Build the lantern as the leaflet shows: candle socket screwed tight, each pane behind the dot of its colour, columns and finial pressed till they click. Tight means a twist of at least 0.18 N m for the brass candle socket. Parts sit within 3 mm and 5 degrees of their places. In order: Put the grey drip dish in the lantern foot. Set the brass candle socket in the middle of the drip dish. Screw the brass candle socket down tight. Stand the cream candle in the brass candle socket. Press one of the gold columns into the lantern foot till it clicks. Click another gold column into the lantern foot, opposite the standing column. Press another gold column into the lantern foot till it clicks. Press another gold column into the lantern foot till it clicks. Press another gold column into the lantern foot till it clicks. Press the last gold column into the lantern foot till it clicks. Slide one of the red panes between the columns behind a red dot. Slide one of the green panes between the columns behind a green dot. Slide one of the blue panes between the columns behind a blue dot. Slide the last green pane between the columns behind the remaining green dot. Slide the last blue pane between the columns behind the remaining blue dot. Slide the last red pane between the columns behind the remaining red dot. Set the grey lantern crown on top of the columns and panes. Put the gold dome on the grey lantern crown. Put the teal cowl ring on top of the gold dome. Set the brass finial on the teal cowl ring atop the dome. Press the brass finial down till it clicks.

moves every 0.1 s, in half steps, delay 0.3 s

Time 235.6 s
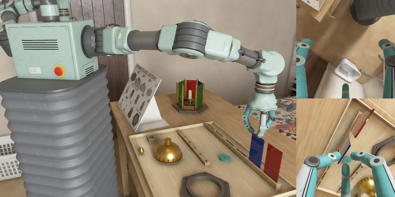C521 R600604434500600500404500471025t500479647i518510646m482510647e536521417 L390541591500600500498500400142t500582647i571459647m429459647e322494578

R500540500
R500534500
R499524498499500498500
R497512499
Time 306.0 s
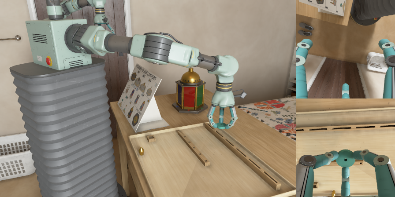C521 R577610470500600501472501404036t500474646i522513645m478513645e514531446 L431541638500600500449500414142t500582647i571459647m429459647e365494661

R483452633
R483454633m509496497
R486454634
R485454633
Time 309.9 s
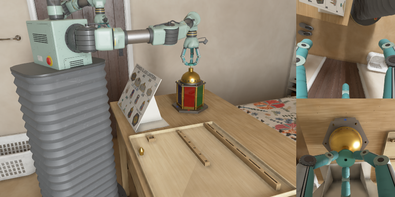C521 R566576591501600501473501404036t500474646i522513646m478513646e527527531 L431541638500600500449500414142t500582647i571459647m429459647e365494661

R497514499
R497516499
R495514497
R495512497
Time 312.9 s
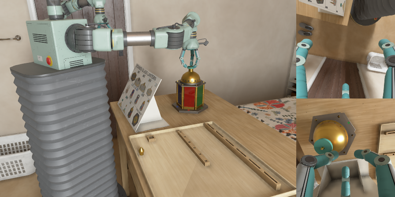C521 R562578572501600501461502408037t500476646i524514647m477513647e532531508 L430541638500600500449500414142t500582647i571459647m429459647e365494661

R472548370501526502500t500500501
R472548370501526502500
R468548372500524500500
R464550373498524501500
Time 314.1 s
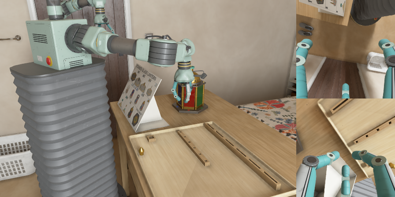C521 R544603512501600500427501431031t500476647i521512647m480512647e517534450 L431541638500600500449500414142t500582647i571459647m429459647e365494661

R402548409500524500500
R399548412500524500500
R399548412500524500500
R399548412501524502500
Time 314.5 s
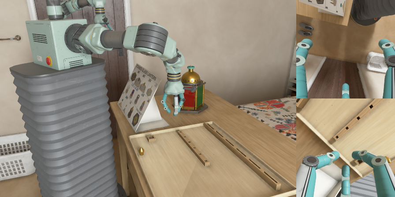C521 R528613494500600500417500444031t500476647i521512647m480512647e506519437 L431541638500600500449500414142t500582647i571459647m429459647e365494661

R399548412501524502500
R400548414500526500500
R400548414500526500500
R406548421500524500500
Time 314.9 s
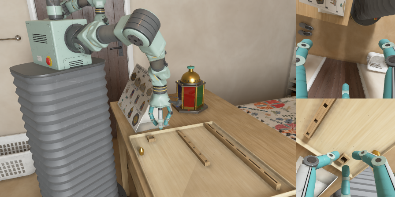C521 R514620481500600500411500455031t500476647i521512647m480512647e501512433 L431541638500600500449500414142t500582647i571459647m429459647e365494661

R426546437500518500500
R449542457500512500500
R472528477
hold
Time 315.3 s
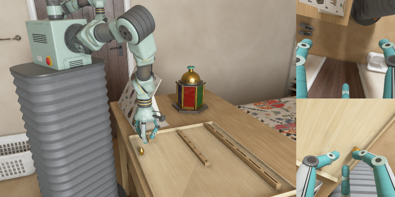C521 R498629467500600500405500468031t500476647i521512647m480512647e497510430 L431541638500600500449500414142t500582647i571459647m429459647e365494661

hold
hold
hold
hold
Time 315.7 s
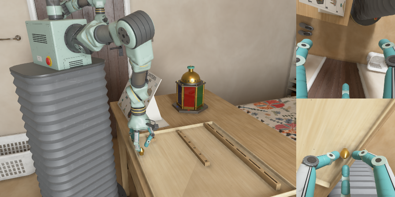C521 R493634463500600500404500471031t500476647i521512647m480512647e496513429 L431541638500600500449500414142t500582647i571459647m429459647e365494661

R500510500
R503522501
R503532501
R501534502
R501528502500500500500
R498520501
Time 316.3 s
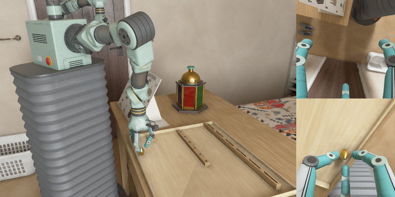C521 R494635463500600500404500471031t500476647i521512647m480512647e497514430 L431541638500600500449500414142t500582647i571459647m429459647e365494661

R498510501
hold
hold
Rt500505500i496498500m504498500
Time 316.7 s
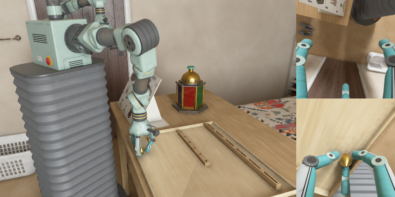C521 R494641464500600500404500471031t500476647i521512647m480512647e500520431 L431541638500600500449500414142t500582647i571459647m429459647e365494661

Rt500506500i495497500m505497500
Rt500506500i495497500m505497500
Rt500506500i495497500m505497500
Rt500505498i494497497m506497497
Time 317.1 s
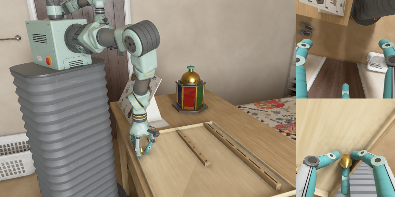C521 R494641464500600500404500471024t500480647i518510647m483510647e500520432 L431541638500600500449500414142t500582647i571459647m429459647e365494661

Rt500512493i484491491m515491491
Rt500518489i477487484m523487484
Rt500516491i479488487m520488487
Rt500518490i477487484m523487484
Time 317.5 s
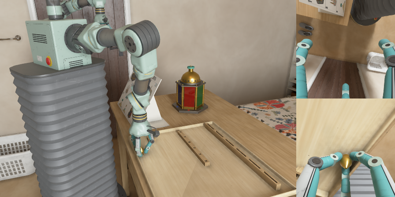C521 R494641464500600500404500471017t500484647i515508647m486508646e500520432 L431541638500600500449500414142t500582647i571459647m429459647e365494661

Ri476486484m523486484
hold
Rt500518490
hold
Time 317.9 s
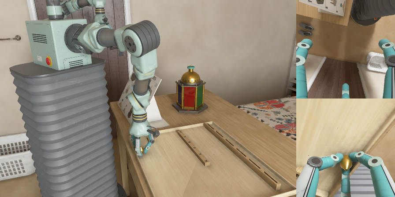C521 R494641464500600500404500471014t500486645i514508645m487508645e500520432 L431541638500600500449500414142t500582647i571459647m429459647e365494661

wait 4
R498478501
R502458506
R522440524
R548434548
R574434569
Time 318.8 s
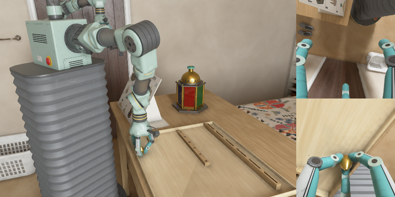C521 R494640464500600500404500471014t500486645i514507645m487507645e499518431 L431541638500600500449500414142t500582647i571459647m429459647e365494661

R586438580
R592440586
R595442588
R595442590500500500500
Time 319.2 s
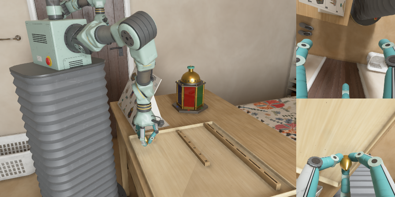C521 R501631470500600500404500472014t500486645i513507645m487507645e498513431 L430541638500600500449500414142t500582647i571459647m429459647e365494661

R595442590
R593442590m523488485
R593442588
R591442591
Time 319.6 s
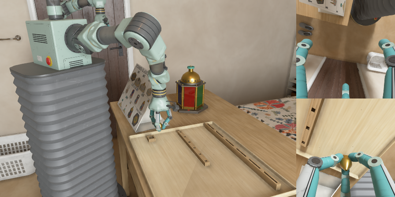C521 R519620486500600500404500471014t500486645i513507645m487507645e503517435 L431541638500600500449500414142t500582647i571459647m429459647e365494661

R588442594
R582440600
R577440604e558566585
R568440609e561556600
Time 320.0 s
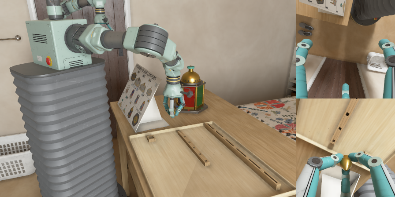C521 R535611501499600500404499471014t500486645i513507645m487507645e511527442 L431541638500600500449500414142t500582647i571459647m429459647e365494661

R561440613e560544611
R550438619e559530622
R543438623
R535440625
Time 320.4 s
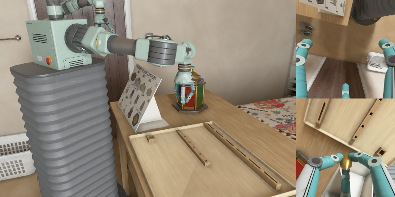C521 R548602518499600500404499472013t500486645i513507645m487507645e520537456 L431541638500600500449500414142t500582647i571459647m429459647e365494661

R529440627
R524442629
R522440629
R519442628
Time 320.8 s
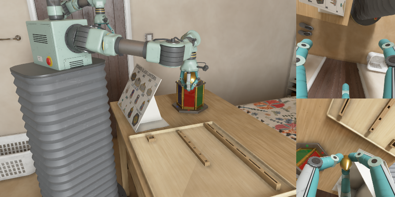C521 R556592539499600500404499472013t500486645i513507645m487507645e528539477 L431541638500600500449500414142t500582647i571459647m429459647e365494661

R519440628
R519442628
R519442628
R519444628
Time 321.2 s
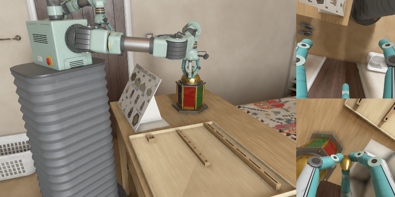C521 R560583560499600500404499472013t500486645i513507645m487507645e532534499 L431541638500600500449500414142t500582647i571459647m429459647e365494661

R519448620
R514472592
R508496558
R502510527i476488484
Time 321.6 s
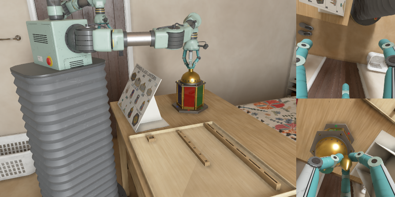C521 R564575579499600500404499472013t500486645i513507645m488507645e531528518 L431541638500600500449500414142t500582647i571459647m429459647e365494661

hold
hold
hold
hold
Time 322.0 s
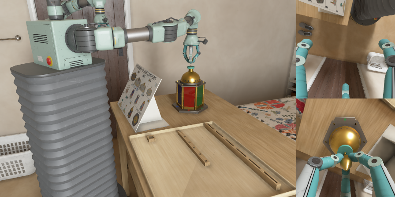C521 R566573592499600499404499471013t500486645i513508645m487507645e526524534 L430541638500600500449500414142t500582647i571459647m429459647e365494661

hold
hold
hold
R496496495
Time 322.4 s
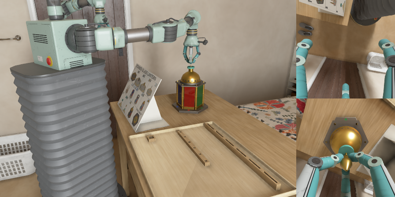C521 R566574592500600500404500471013t500486645i513508645m487508645e526524534 L431541638500600500449500414142t500582647i571459647m429459647e365494661

hold
hold
hold
hold
